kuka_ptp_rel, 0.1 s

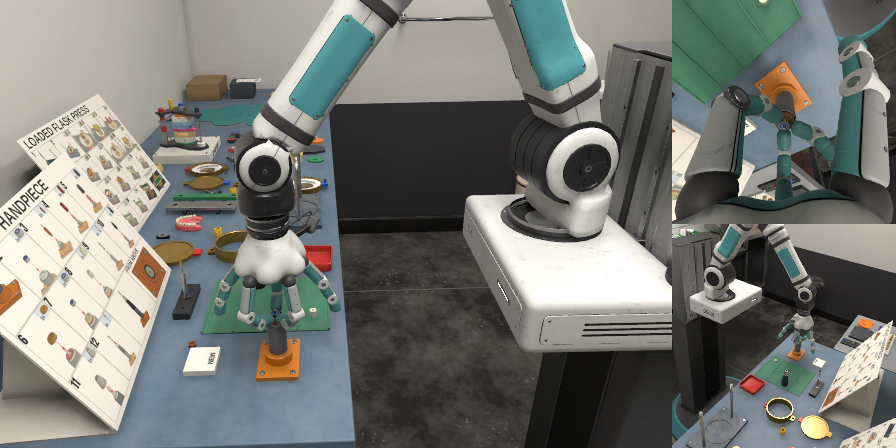R joints -9 19 124 -1 37 -80, 481 67 83, 0 -2 -100, -1 100 -2, 17, tips 0 -16 132, 90 -29 145, 10 14 132, -10 13 132, -89 -29 145. Torso joints 695. Base. Camera 392 720 558, -1 -90 -44, -100 1 -1

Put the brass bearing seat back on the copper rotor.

GRIP(21.7)
SET_thumb({thumb_x 0.0, thumb_y -1.8, thumb_z -0.1})
SET_middle({middle_x 0.5, middle_y 1.9, middle_z -0.1})
SET_ring({ring_x -1.0, ring_y 1.3, ring_z -0.1})
